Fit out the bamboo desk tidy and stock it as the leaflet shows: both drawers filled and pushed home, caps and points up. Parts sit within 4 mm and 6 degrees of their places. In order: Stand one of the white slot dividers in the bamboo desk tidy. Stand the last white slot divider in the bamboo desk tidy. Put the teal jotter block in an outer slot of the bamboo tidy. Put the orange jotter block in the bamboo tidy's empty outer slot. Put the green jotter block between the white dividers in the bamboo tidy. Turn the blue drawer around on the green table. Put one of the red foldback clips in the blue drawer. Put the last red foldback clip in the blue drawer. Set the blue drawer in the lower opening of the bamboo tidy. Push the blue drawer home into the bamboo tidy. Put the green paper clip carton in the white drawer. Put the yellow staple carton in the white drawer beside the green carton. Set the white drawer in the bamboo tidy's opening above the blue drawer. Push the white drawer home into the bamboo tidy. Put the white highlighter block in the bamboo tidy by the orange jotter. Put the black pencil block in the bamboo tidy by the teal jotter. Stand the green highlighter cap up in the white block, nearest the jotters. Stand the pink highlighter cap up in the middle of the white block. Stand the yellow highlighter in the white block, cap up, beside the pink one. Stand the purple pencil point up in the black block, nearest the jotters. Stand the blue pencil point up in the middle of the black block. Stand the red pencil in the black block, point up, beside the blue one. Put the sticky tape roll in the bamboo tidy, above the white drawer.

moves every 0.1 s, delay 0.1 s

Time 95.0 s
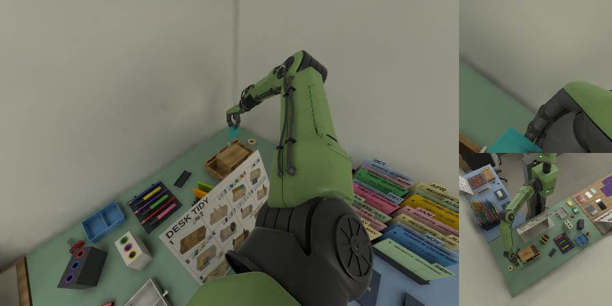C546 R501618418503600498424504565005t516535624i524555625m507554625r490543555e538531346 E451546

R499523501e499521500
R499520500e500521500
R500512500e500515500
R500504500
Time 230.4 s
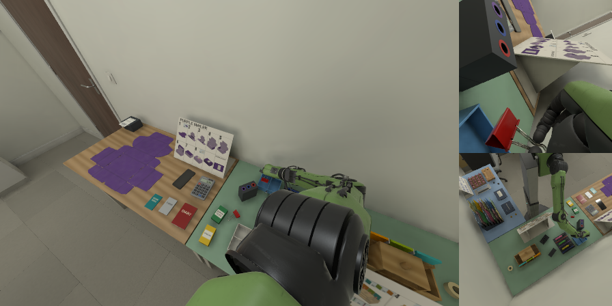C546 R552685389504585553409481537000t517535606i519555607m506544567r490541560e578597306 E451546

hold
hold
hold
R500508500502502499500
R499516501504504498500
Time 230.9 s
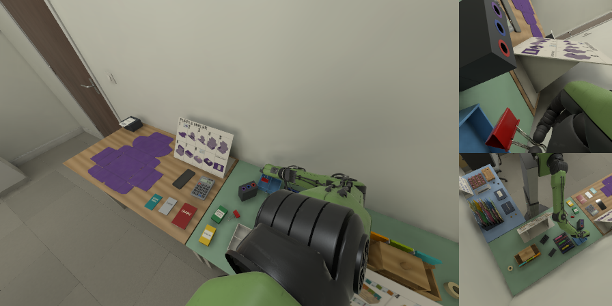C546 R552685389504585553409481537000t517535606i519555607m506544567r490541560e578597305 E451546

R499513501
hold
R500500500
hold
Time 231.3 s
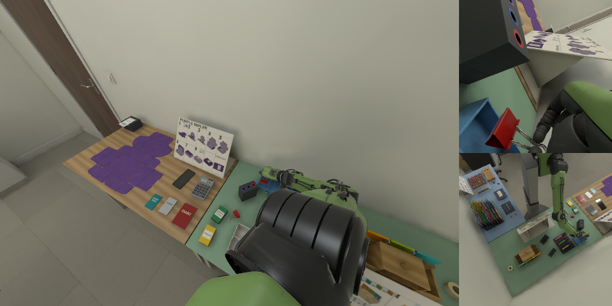C546 R552689390507583556410482539000t517535606i519555607m506544567r490541560e575602304 E451546

hold
R500505500e499505500
R500513500e499514500
R500520500e499520500
R500521501e500521500
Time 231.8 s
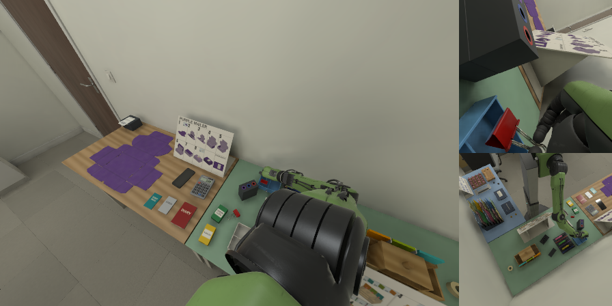C546 R552689389507583556410482539000t517535606i519555607m506544567r490541560e575601304 E451546

R500517501e500517500
R499508500
hold
R500499499
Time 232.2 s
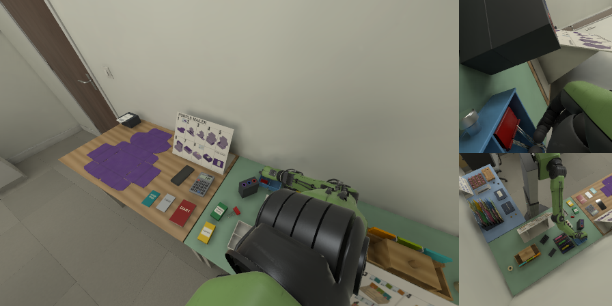C546 R552689390507583556410482539000t517535606i519555607m506544567r490541560e575602304 E451546

hold
hold
hold
Rt500501500i500499500
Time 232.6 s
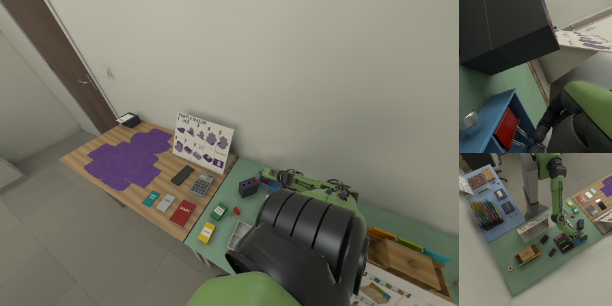C546 R552689390507583556410482539000t517535606i519555607m506544567r490541560e575602304 E451546

Rt500499500i500501500
Rt500498500i500502500
Rt500496501i500503500
Rt500495502i499504500
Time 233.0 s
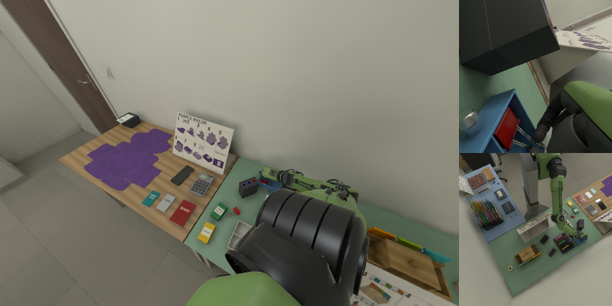C546 R552689390507583556410482539002t517534606i519557608m506544567r490541560e575602304 E451546

Rt500493500i499510500m500500503r500500502
Rt500496499i499508500m500500505r500499504
Rm500500505r500499505
hold
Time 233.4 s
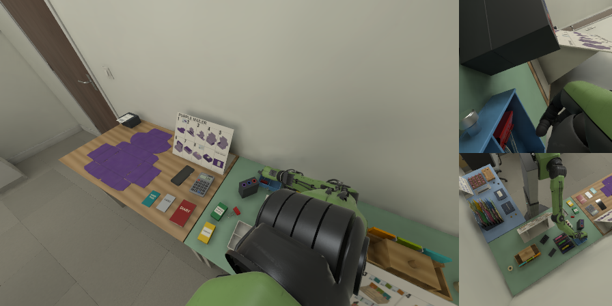C546 R552689390507583556410482539013t517527607i518566608m506543571r490540563e575602304 E451546

Rm500500502r500500502
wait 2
R500498500
R500493500e500493500
R500485500e500485500
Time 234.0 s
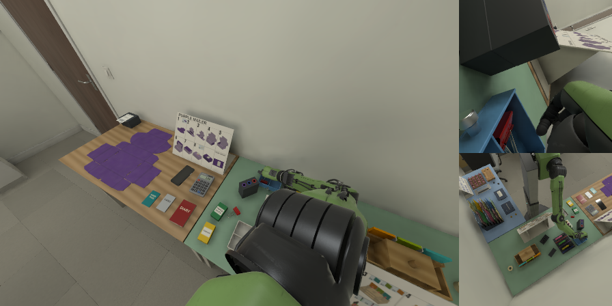C546 R552689390507583555410482539013t517527606i518567608m506543574r490540566e575602304 E451546

R499480499e500480500
R499481499e499481499
R500488499e499488499
Re499496499
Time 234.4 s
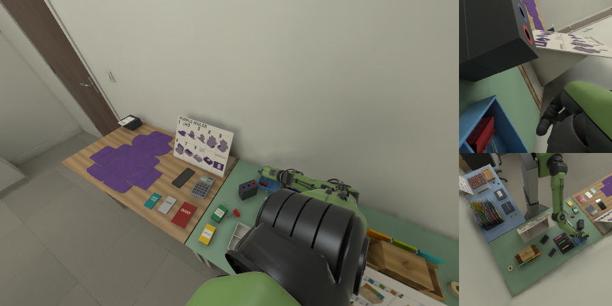C546 R552689390507583555410482539013t517527606i518567608m506543574r490540566e575602304 E451546

hold
hold
hold
hold
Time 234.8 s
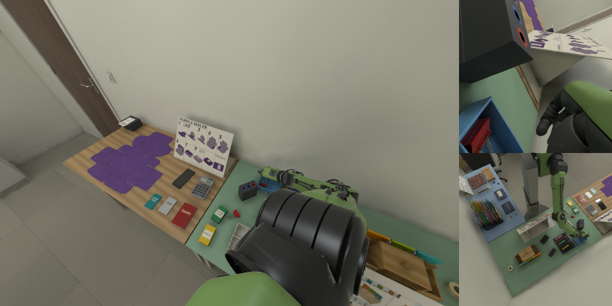C546 R552689389507583555410482539013t517527606i518567608m506543574r490540566e575602304 E451546

Rt500499501i499501502
Rt501494508i498508510
Rt501483516i497522516
Rt501472516i498529514
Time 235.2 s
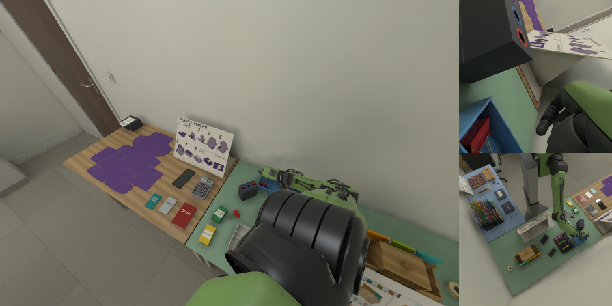C546 R552689390507583556410482539015t518526609i517569611m506543574r490540566e575602304 E451546

Rt497470509i500529505
Rt499478502i501517500
Rt498489499i501508499
Rt498495499
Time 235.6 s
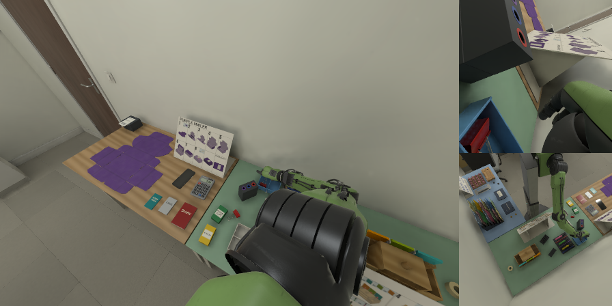C546 R552689390507583556410482539068t517491624i515605624m506543574r490540566e575602304 E451546

Rt498498499
R495497502499501501500t499510501i500494502
R487490506498502503500t500516501i500488501
R476482509497503504500t500515501i500488501
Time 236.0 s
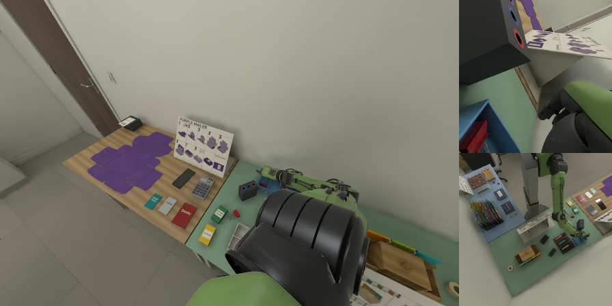C546 R551689390507583555410481540068t515491624i515603625m506543574r490540566e575602304 E451546

R464474509496503506500t500511500i500490500
R456469505494503507500t500505500i500490500
R454468498493504507500i499500500
R454470490492505506500t500510500i500493500m500500499r500500499
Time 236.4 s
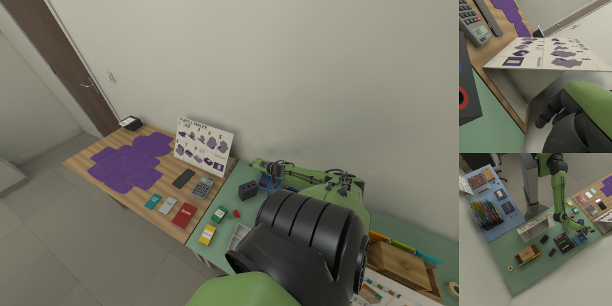C546 R534677393502588548415477547042t515507625i515586626m506543574r490540566e578595308 E451546

R455472482491506506500t500502500i500500499m500500501r500500501
R458475474490506506500t500502500i500498500
R462478467490506506500t500502500i500498500m500500501r500500501
R467481461489507505500t501515498i501485499m500500498r500500498
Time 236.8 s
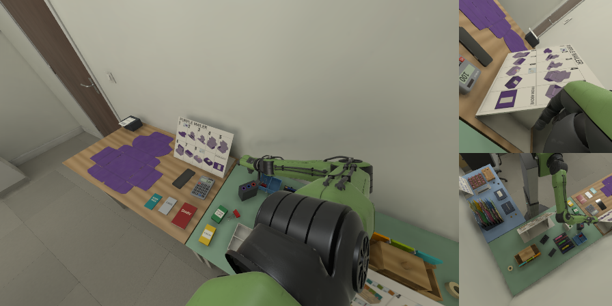C546 R515666383498594535422477558038t515511625i515585626m506543574r490540566e581586313 E451546

R473484455488508504500t500501500i500498500m500500499r500500499
R480487451488509503500t500496500i500501500m499500500
R488490448488510502500m500500501r500500501
R496493446488511501500
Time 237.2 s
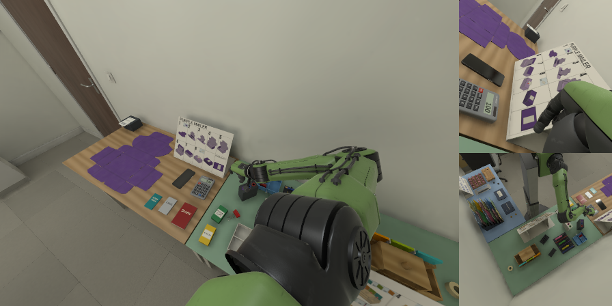C546 R504659363496598519431484571033t515514624i515581626m506543574r490540565e582578316 E451546

R503494445487513500500e503485502
R508495452489512498500e502484506
R508497466492509498500e500488506
R506498480495505499500e500491504
